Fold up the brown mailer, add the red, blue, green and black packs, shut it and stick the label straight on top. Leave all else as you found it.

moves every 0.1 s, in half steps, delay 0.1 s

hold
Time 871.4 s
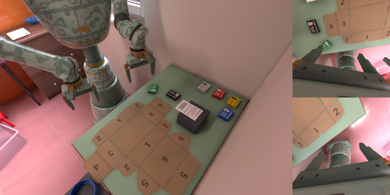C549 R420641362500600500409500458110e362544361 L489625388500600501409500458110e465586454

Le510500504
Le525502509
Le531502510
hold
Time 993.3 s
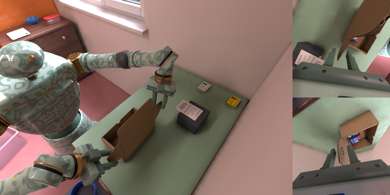C549 R464641298552576540441497581037e368620260 L508637353487596477408497539033e469614412

R498498499500500500497 L499498502500500500497
L499500502
L497500501500500500497
L497498501
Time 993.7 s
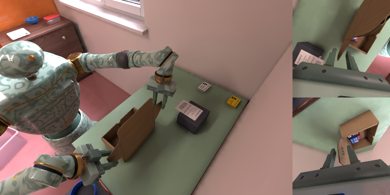C549 R464641298551576540441497581034e368620260 L508637353487596477408497539027e469614412

R499498502500500500497 L499498502500500500497
hold
R499498502500500500497 L499498502500500500497
R497498501
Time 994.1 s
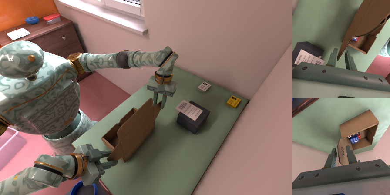C549 R464641298551576540441497581028e368620260 L508637353487596477408497539021e469614412

R497498501500500500497 L498498499500500500497
hold
R499498502500500500497 L497498501498500499497
R499498502 L499498502
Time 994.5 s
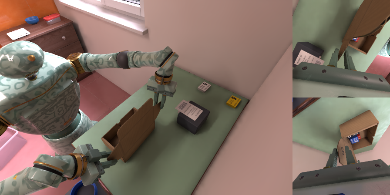C549 R464641298551576540441497581022e368620260 L508637353487596476408497539015e469614412

R499498502500500500497 L499498502500500500497
hold
R498500499500500500497 L497498501500500500497
L499498502
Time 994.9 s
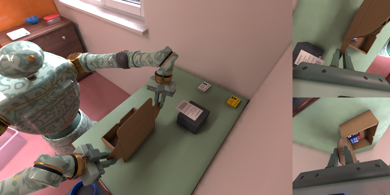C549 R464641298551576540441497581016e368620260 L508637353487596476408497539009e469614412

R499498502500500500497 L499498502500500500497
hold
R499498502498500499497 L498498499500500500497
hold
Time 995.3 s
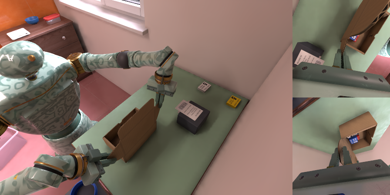C549 R464641298551576540441497581009e369620260 L508637353487596476408497540002e469614412

R497498501500500500497
L499498502
R498498499500502500497
L501498503500498500506
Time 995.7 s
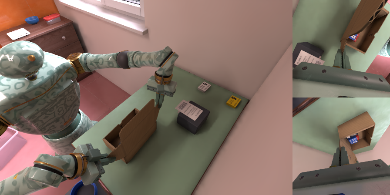C549 R464641298551576540441497581003e368620260 L508637353487596476408497540002e469614412

hold
R498498499500500500506
hold
L499498502500500500506
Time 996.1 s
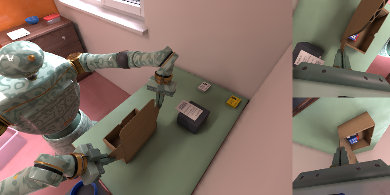C549 R464641298551576540441497581003e369620260 L508637353487596476408497540002e468614412

hold
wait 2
R495498504500516500500 L495498504501484498500
R494500510498530499500 L487500506501470498500
R489500517497544498506 L480500509499456497500
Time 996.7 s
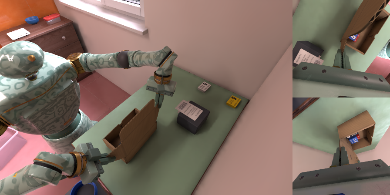C549 R463641299555576534450497586003e367619260 L507637353490596475405498530002e470615416

R489502521497552498500 L477502507498448496500
R490502527495558497500 L471502505496442495500
R490504531494562494500e514460516 L466504505494438494500
R492506535495564490500 L465506504491434492500
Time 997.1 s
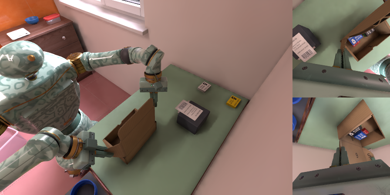C549 R461641303567574506489502599003e366614260 L502637354505596471401502490002e471617428

R494508536494564487500 L464508501486434492500
R497510536494564482500 L463510498482436491500
R498512537495562478500e564448568 L464514497479438489500e498508537
R500514538494558475500e564430587 L465516495475442487500e499510528
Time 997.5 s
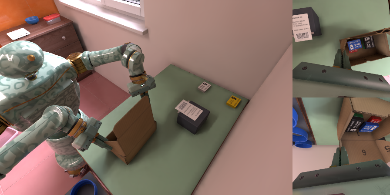C549 R460643310571564469536505593003e377604270 L495639354528590467417506444002e471617438

R500514533494552472500e559424603 L468516494474448489500
R502514527494542472506e549434603 L471518494474458489500
R500514523493532474500e540452595 L474518496475468487500
R497516517490518475500e529462586 L479520499477482483500
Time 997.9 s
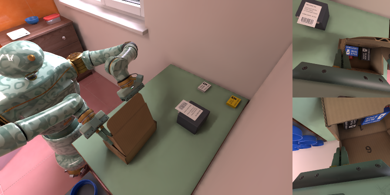C549 R460646315568547443565499576003e387591290 L490642354548580463440500420003e471619443

R496518514484508476500e524472579 L483522501478492482500
R495518511483502478500e522482578 L486522503481498481500
R495518511480500478500e520480585 L486522503482500479500
R496516510484500483500e516486583 L489518503487502483500
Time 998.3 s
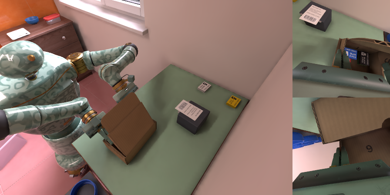C549 R459650316572527436568495573003e392586307 L487646355562565455444496417003e470625448

R497510508487500490500e511490566 L492512502491504488500
R497506505492498495500e506496536 L494506499497504493500
R500502504
hold
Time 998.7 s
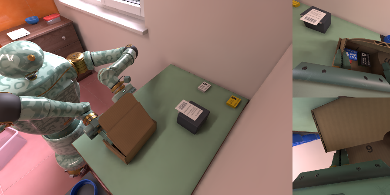C549 R459651317573519434568495574003e393585315 L486648355565558452444495418002e470628450

L498500496
L498500496502502501511
hold
hold
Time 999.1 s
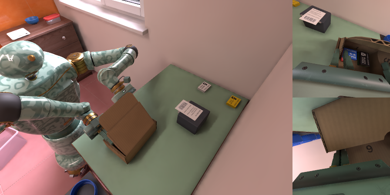C549 R459651317573519435567495574003e393585315 L486648355565559452443495418014e470628450

L500498500
L496496502
L483484513
L471470524501502498500
L470456538511514497500
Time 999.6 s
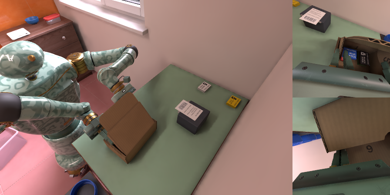C549 R459651317574519435567495574003e393585315 L484647357565559452443496418014e469626452

R498500499 L476454546522528495504
L490456550532540494500
L503462549538546493504
L510462541539548494500
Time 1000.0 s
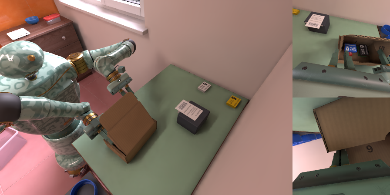C549 R459651317573519435567496574003e393585315 L481637366556565449427510433022e465622463

L509460534539548494507
L507454516539548494500
L506448499539548491509
L505444484539548491500
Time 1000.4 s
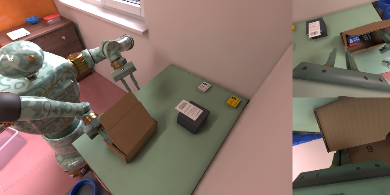C549 R459651317573519435567496574003e393585315 L482629371542577452410528467038e465616462

L505440480540548492508
L505440477539548494500
L502444471538546493507
L493458446536544492500
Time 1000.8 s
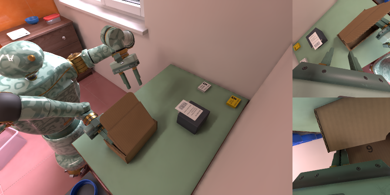C549 R459651317573519435567496574003e393585315 L484617367530587462407536509053e467606447

L482472418533540492503
L475488400526532495500
L472500393519526496503
L471504392518522494500
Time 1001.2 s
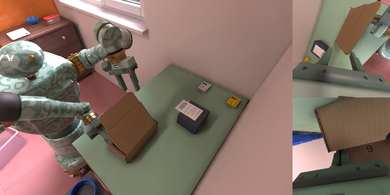C549 R459651317573519435567496574003e393585315 L480612350525593474416534541059e465597423

L472508398515520495500
L477518420512516496500
L482534449507510497500
L477542488e510528487
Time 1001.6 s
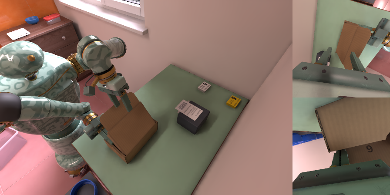C549 R459651317573519435567496574003e393585315 L475615331525595482423531556059e460596405

L468544513
L472540523
L481540516
L486544510504500505500
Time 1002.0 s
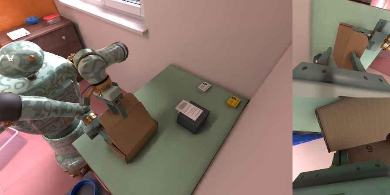C549 R459651317573519435567496574003e394585316 L469623333525595481424532557058e464601409

L488550509505500508500
L492548505506500509500
L500540500506500509500
L505534496506500509500
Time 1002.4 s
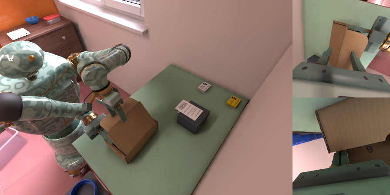C549 R459651317573519435567496574003e394585316 L468632334521597484423526558058e465605409

L506530494505500508497
L506526494504500505500
L505520496502500504497
L504514498502500501500
